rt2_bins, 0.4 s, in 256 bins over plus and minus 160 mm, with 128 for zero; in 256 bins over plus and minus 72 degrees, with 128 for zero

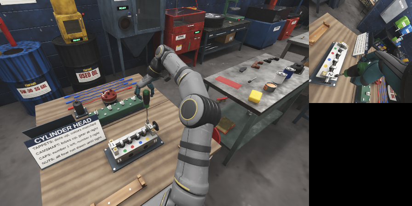R 510 -164 307, -1 -11 -99, 39 91 -11, 40, tips 13 13 104, 20 65 105, 6 66 105. Base. Camera 11 111 754, 64 -41 -65, -54 -84 0

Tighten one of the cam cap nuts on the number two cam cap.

0 129 128 130 106 130 201 129 128 128 128 128 128 128 128 128 128 128 128 128
